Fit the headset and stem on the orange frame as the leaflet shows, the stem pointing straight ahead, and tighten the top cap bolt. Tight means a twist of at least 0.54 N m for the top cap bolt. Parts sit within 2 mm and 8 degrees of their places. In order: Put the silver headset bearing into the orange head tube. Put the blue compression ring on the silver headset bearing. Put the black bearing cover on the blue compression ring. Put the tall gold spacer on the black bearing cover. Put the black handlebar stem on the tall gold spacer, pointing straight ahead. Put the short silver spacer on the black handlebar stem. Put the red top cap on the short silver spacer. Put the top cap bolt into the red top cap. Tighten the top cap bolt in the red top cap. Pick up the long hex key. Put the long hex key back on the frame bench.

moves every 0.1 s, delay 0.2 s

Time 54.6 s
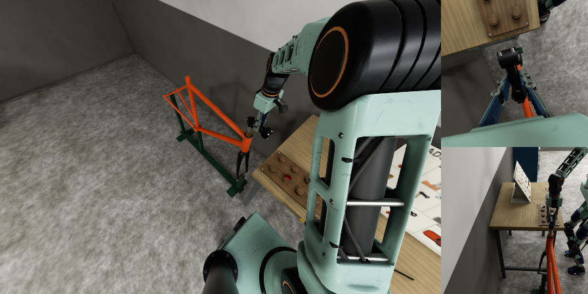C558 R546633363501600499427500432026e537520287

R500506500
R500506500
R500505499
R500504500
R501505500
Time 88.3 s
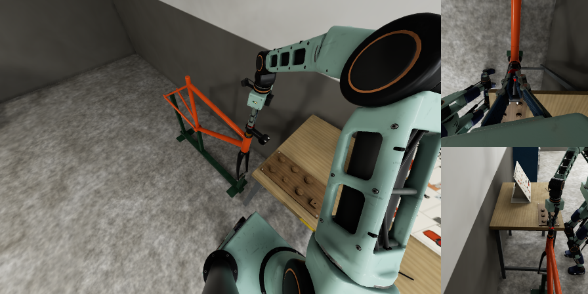C558 R539634371499600501561500580009e555526293

R501502498499561499500
R501502498499561500500
R501502498499560500500
R501502498499561500500
R501502499499560500500
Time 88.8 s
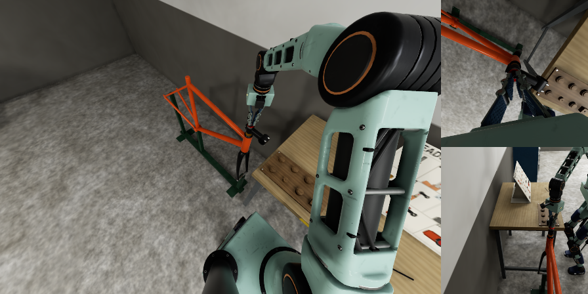C558 R539634371500600501598500480009e546525292

R501502499499560500500
R501502499499561500500
R501502499499561500500
R501502499499561500500
R501502499499561499500
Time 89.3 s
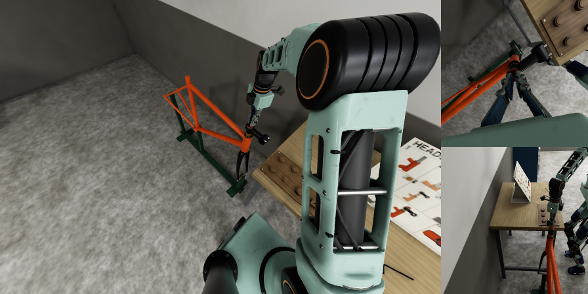C558 R539634371500600500525501403009e537525292

R501502499499560499500
R501502499499561499500
R501502499499561500500
R501502499499560500500
R501502499499553499500
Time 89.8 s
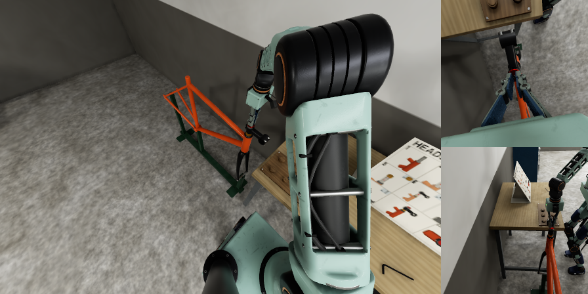C558 R539634371500600500424500435009e529526292

R501502500499543499500
R501502500499525499500
hold
hold
hold
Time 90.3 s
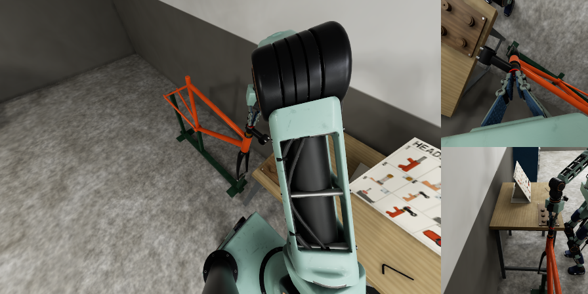C558 R539634371500600500400500502009e523528293

R500500500500500500500
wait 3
R500500500500500500510
R500500500500500500508
hold
hold
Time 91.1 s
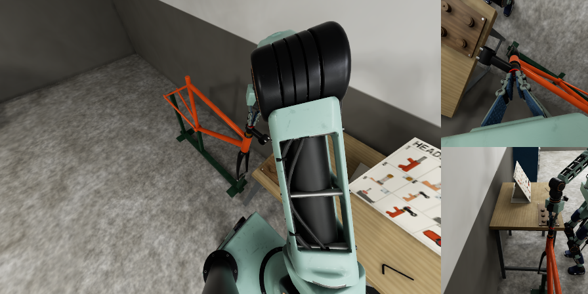C558 R539634371500600500400500502011e522528292

R501501500500495500500
R501501500500483500500
R501501500500468500500
R500501500500453500500
R500500500501444500500
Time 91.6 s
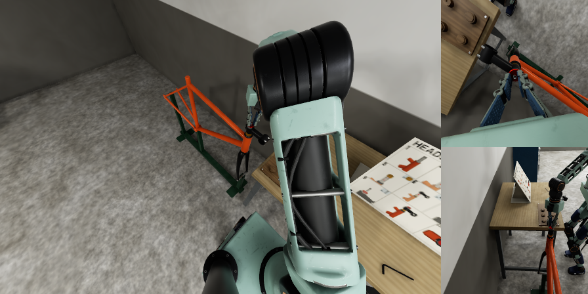C558 R539634371500600500400500491017e523528292

R500499500501440500500
R500499499500439500500
R500500500500440500500
R500500501500440501500
R500500500500441501500
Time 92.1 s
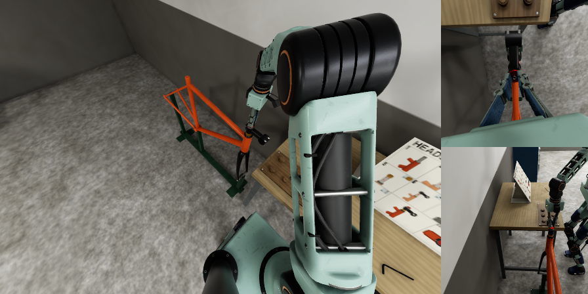C558 R539634370500600500454500411017e531526292

R500500500500440500500
R500500500500441500500
R500500500500441500500
R500500500500441501500
R500500499500440501500
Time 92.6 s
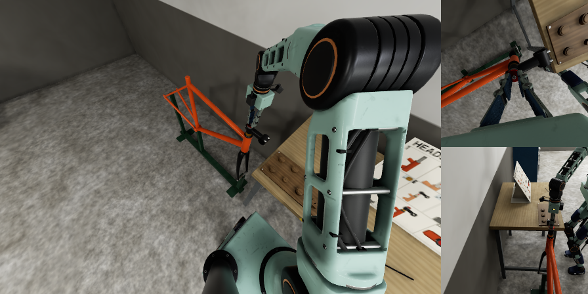C558 R539634371500600500560500420017e540525292

R500500499500439500500
R500500500500440500500
R500500500500440500500
R500500500500440501500
R499499500500440501500
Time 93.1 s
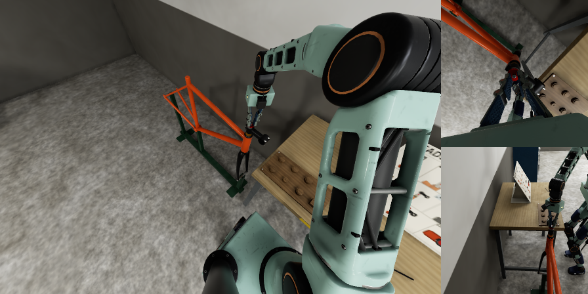C558 R539634370500600500598500519017e549525293

R500499500501440500500
R500500500501440500500
R500500500500440500500
R500500500500441500500
R500500500500440501500
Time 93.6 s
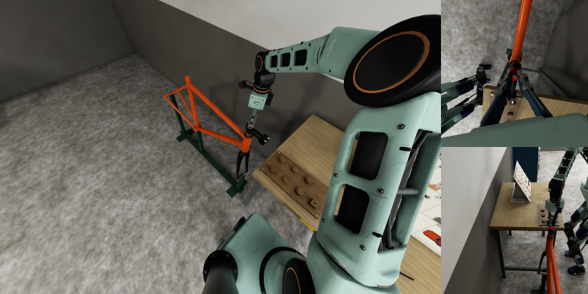C558 R539634371500600500526500597017e558527293

R500500499500441501500
R500500500500441500500
R499500500500440500500
R500500501501443500500
R501500500501451501500
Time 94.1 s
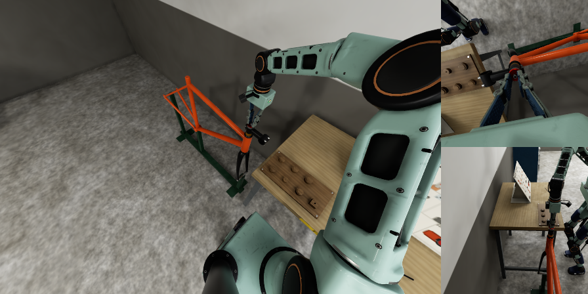C558 R539634370500600500425500566017e566531294

R500500499500463501483
R500500500500481500500
hold
hold
hold
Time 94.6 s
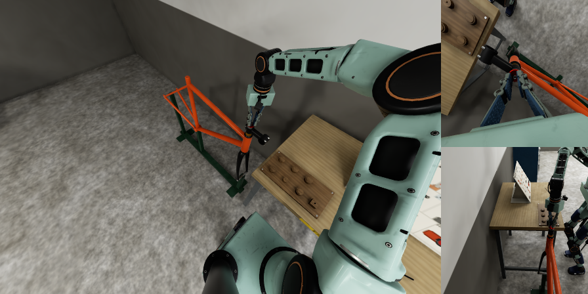C558 R539634370500600500400500496010e572535295

hold
hold
hold
R500499500500514500500
R500499500500529500500
R500499500500543500500
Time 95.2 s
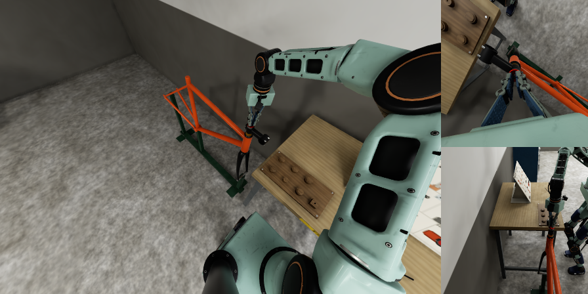C558 R539634370500600500400500495009e572535295

R501499500499553500500
R501499500499558499500
R501500500499561499500
R501500500500560499500
R502500499499560499500
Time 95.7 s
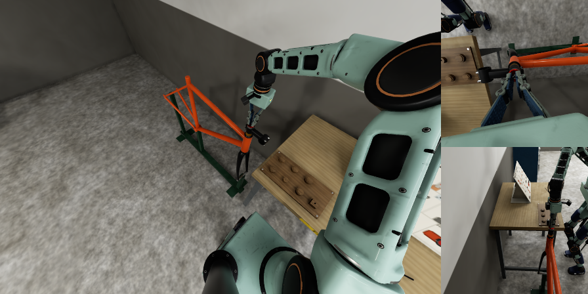C558 R539634371499600500429500570009e566531294

R502500499499560499500
R502500499499559499500
R502500499499560499500
R502500498499560499500
R502500498499560499500
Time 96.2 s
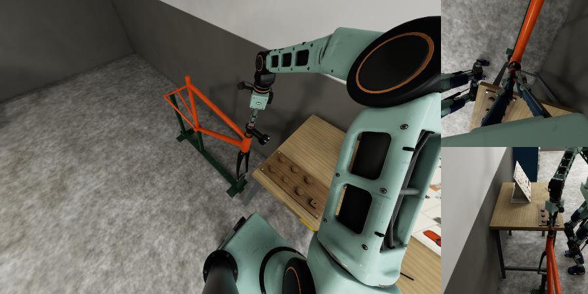C558 R539634371499600501532500595009e557527293

R502500498499560499500
R501500498498560500500
R501500498499560500500
R501499497499560500500
R501499497499560499500
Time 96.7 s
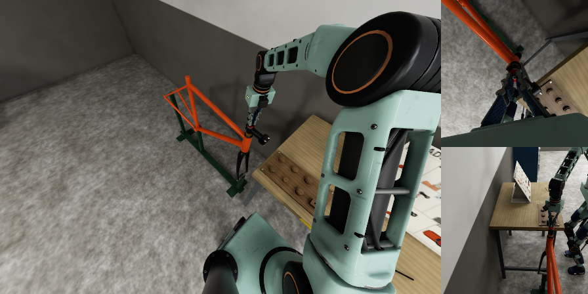C558 R539634371500600501599500512009e548525292

R500499498498559499500
R500499498499559500500
R500499498499559500500
R500499498499560500500
R500499498499560499500
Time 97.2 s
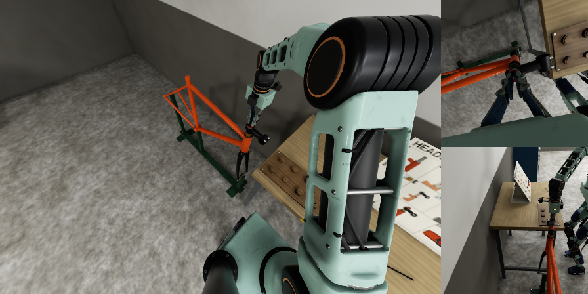C558 R539634371500600500555500417009e540525292

R500499499500560499500
R500499499500560500500
R500499500500559500500
R500499500499559499500
R500499500499559499500
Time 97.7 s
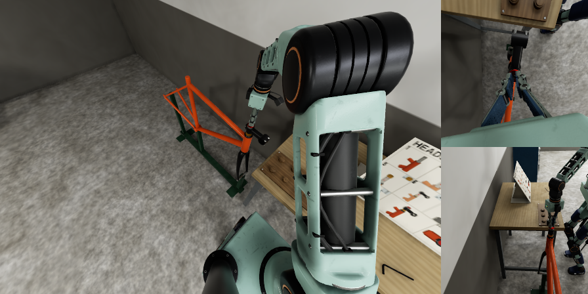C558 R539634370500600500449500414009e531526292

R500499500500552500500
R501499500500542500500
R501499501500524499500
R501499501500509499500
hold
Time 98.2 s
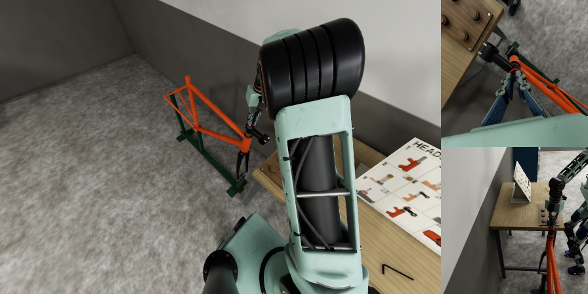C558 R539634370499600500400499495009e524528292

hold
R500500500500500500500
hold
hold
hold
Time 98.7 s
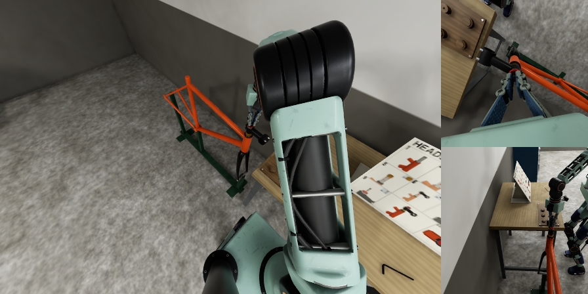C558 R539634370500600500400500504008e523528292

R500500500500499500510
R500500500500500500508
R500500500500500500500
hold
R500500500500499500500
R500500500500488500500
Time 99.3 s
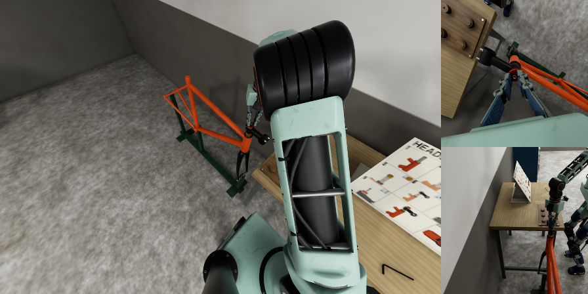C558 R539634370500600500400500504017e523528292

R501500500501474500500
R501499500501459500500
R501499500500448500500
R500500500500443500500
R500500500500441500500
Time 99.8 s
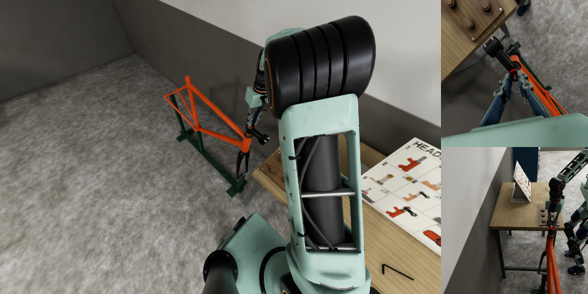C558 R539634370500600500409500458017e526527292

R500500500500440500500
R500499501500440501500
R500500500500441501500
R500500500500440500500
R500500500500440500500
